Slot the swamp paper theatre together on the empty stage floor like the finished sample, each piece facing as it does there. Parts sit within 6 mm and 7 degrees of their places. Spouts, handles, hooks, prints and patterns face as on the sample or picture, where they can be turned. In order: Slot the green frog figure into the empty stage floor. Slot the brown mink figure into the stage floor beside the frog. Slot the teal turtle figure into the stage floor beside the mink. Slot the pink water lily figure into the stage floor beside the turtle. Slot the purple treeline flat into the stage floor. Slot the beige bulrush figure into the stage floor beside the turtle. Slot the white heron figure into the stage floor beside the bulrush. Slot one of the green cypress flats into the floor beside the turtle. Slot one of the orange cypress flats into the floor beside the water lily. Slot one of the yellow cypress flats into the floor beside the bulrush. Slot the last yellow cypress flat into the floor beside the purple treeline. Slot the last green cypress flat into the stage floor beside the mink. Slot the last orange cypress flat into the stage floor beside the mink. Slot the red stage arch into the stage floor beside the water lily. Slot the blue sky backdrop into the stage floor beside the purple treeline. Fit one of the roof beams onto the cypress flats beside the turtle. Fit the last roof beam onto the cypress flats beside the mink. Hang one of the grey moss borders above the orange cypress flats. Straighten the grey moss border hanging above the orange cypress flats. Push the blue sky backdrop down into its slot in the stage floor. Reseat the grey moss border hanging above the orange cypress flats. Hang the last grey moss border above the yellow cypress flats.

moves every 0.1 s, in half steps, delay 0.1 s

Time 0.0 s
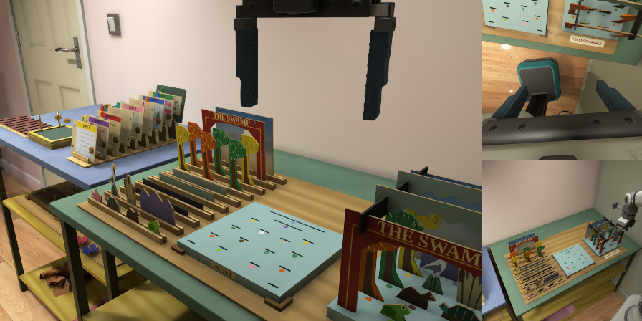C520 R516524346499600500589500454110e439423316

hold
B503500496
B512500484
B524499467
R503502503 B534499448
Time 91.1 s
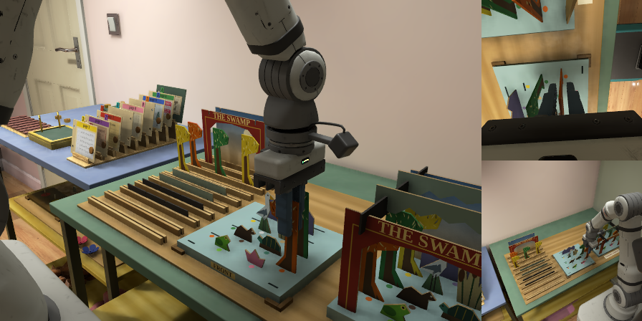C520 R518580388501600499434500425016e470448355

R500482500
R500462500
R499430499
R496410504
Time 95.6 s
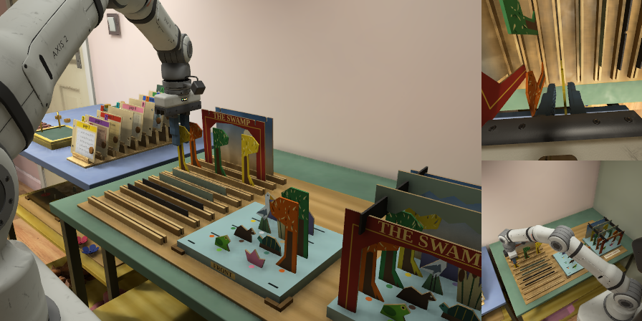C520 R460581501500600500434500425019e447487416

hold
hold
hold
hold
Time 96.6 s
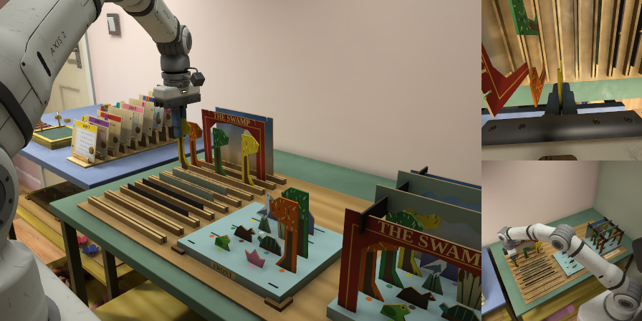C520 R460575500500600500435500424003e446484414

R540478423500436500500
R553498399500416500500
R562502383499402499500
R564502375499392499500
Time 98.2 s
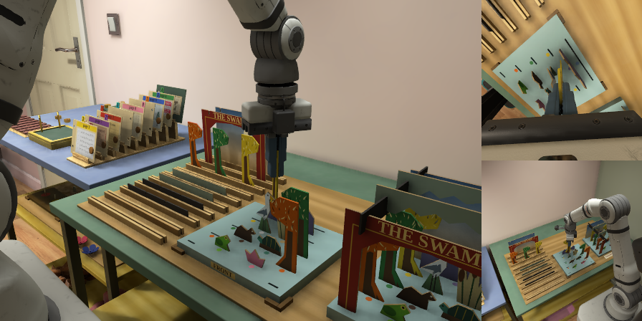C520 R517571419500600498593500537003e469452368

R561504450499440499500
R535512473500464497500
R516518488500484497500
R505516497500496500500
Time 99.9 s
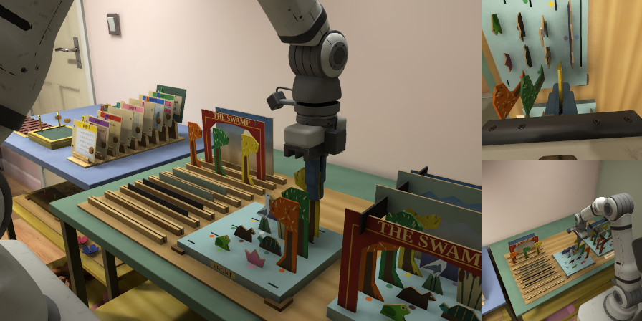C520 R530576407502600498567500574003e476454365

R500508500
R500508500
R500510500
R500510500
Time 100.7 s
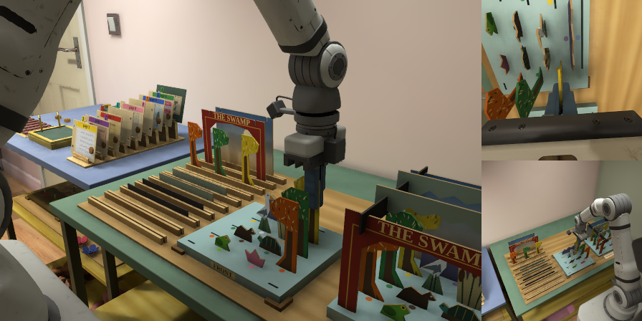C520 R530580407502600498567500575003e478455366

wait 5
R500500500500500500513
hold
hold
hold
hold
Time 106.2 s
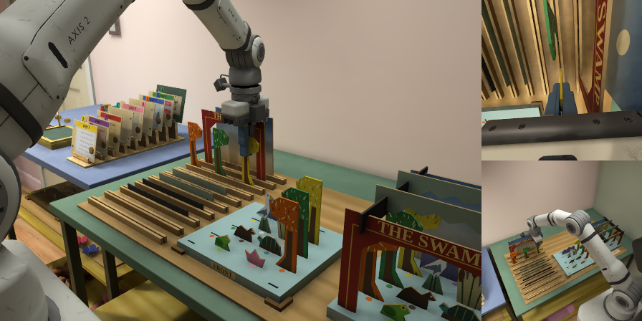C520 R502581477500600500567500574003e467478403

R500484500
R500466497
R501440490
R500430476
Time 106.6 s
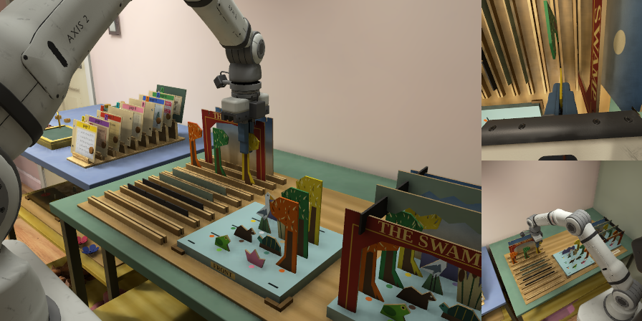C520 R502578477500600500567500574003e467476402

R504442447
R506468419
R508494392
R508508378
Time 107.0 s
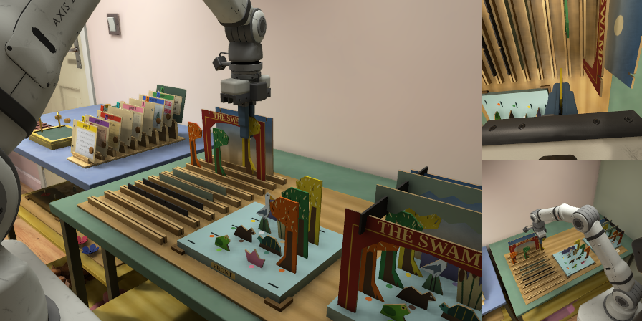C520 R502568468500600500567500574003e465466393

R509516371
R510518375
R508516392
R505514416
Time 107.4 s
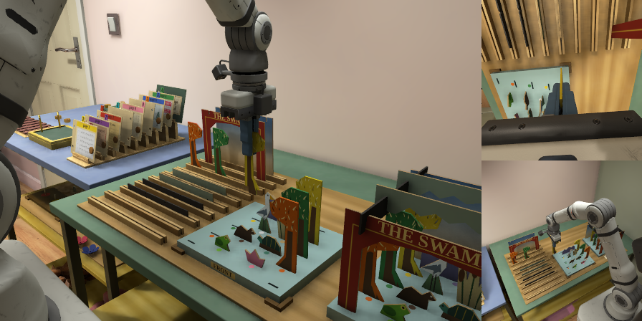C520 R504570443500600500567500574003e464456379

R503518452
R502520480
R501516496
R500508497
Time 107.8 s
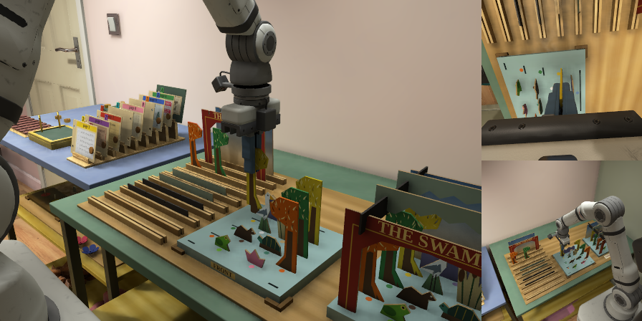C520 R504574431500600500567500574003e464453374

R499504499
R500502500
hold
hold
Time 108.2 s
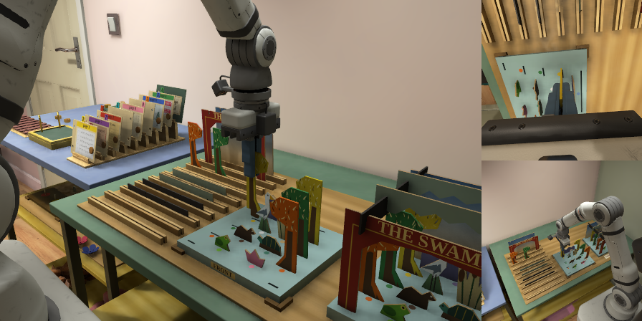C520 R504575431500600500567500574003e465453374

hold
R500502500
R500506500
R500508500
R500508500
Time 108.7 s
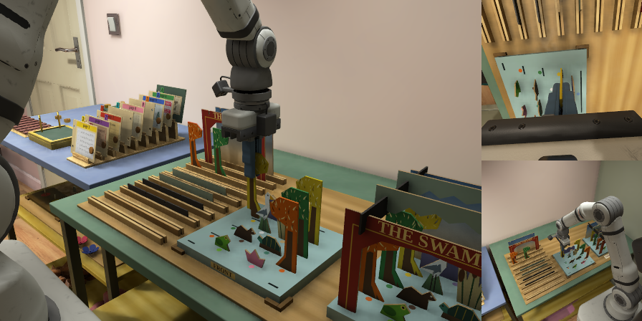C520 R504575431500600500567500574003e465453375

R500508500
R500510500
R500510500
R500496500
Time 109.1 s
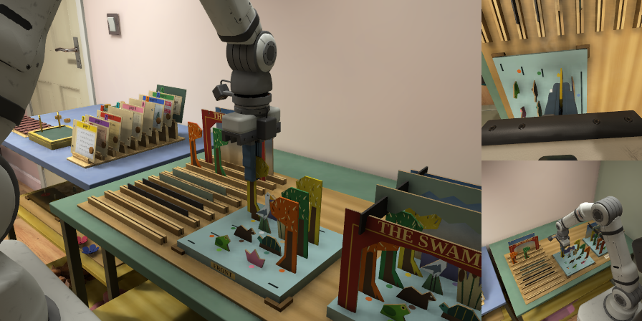C520 R504577431500600500567500574003e466454376

hold
hold
hold
hold
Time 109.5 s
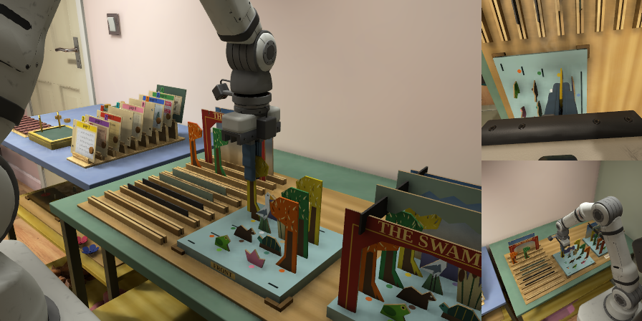C520 R504577431500600500567500574003e465454375

hold
hold
hold
R500502500
R500506500
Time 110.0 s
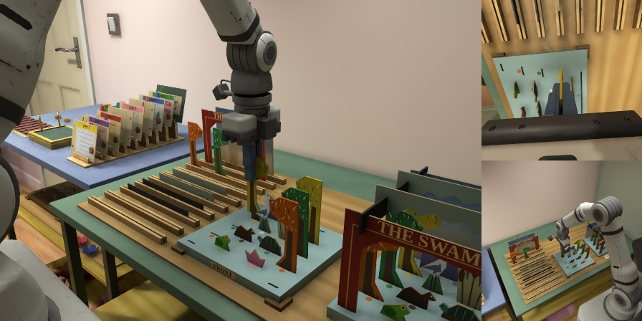C520 R504577431500600500567500574003e466454375

R500508500
R500510500
R500510500
R500510500
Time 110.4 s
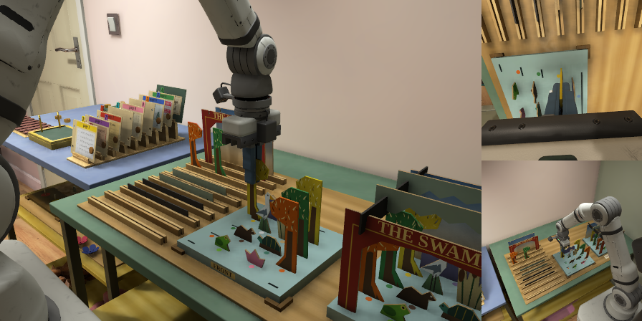C520 R504579431500600500567500574003e466455376

R500508500
hold
hold
R500500500500500500513
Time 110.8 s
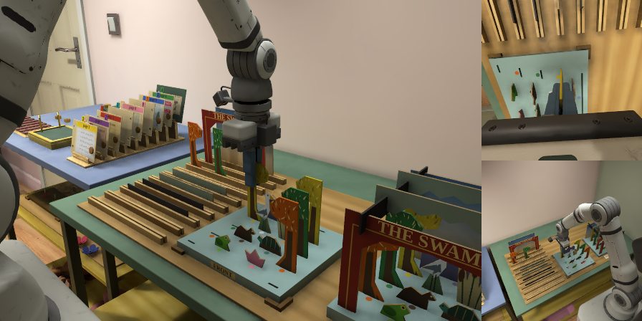C520 R505580431500600500567500574003e467455377

hold
hold
hold
hold
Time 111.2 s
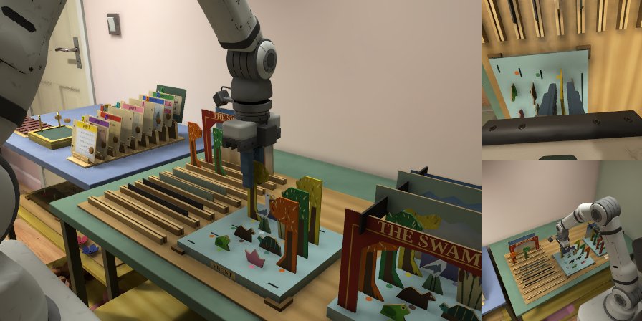C520 R505580431500600500567500574016e467455377

hold
hold
R500482500
R500460500
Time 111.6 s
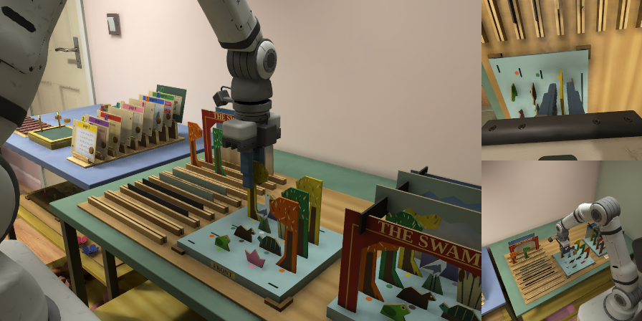C520 R505580431500600500567500574016e467455377

R500428500
R499410501
R495414509
R491436516
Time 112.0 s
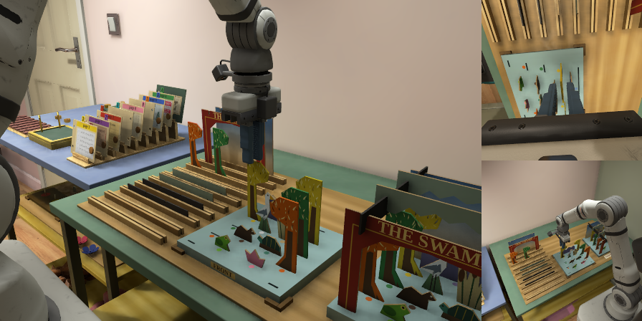C520 R504565431500600500567500574016e463451371

R487468523
R485490532
R473504554
R462508581501500501503
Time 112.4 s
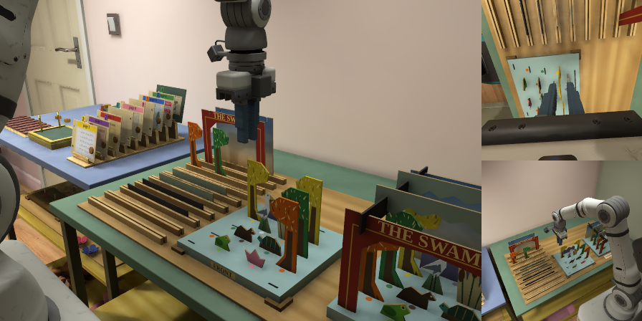C520 R502559437500600500567500574016e460449370

R450512606
R444512619
R440512626
R439512625
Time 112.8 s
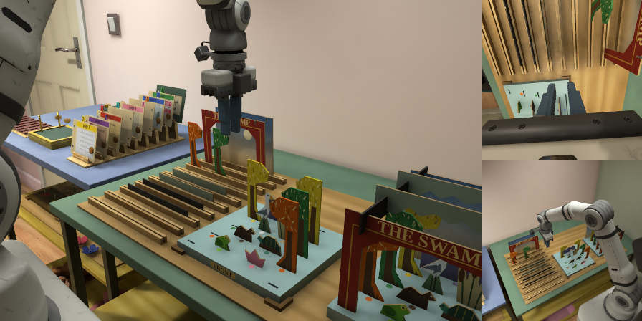C520 R492561458500600500567500574019e459456382

R443512618
R450512606
R462510581
R474506552
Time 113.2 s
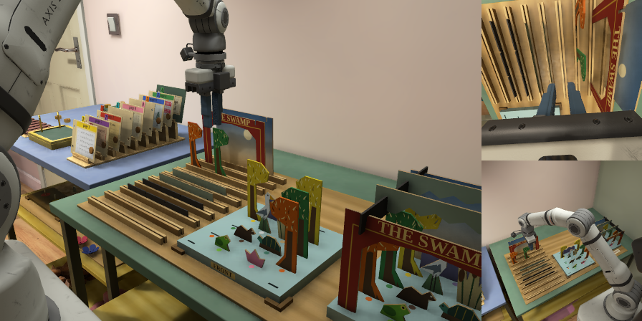C520 R481564481500600500567500574019e456467398

R487500526
hold
hold
hold
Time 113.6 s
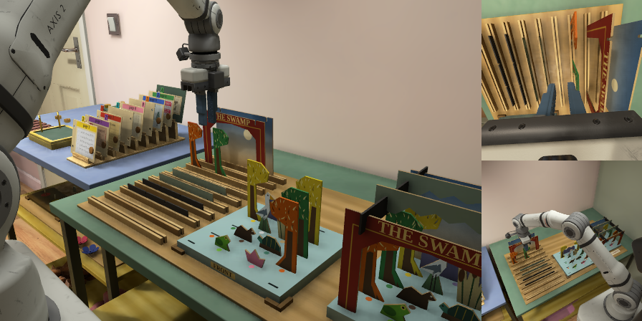C520 R479564486500600500567500574019e455472403

hold
R511490512
R521484524
R527500533
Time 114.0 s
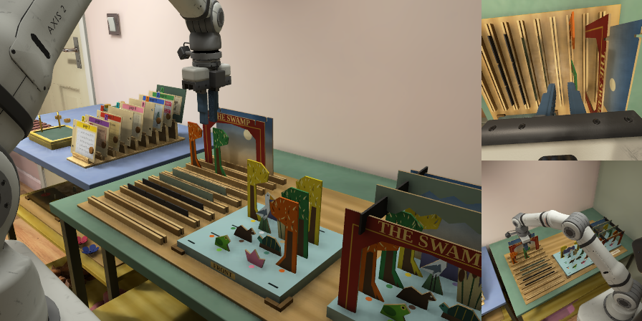C520 R480563487500600500567500574019e455472403

R523530531
R514564520
R506584508
R500580500
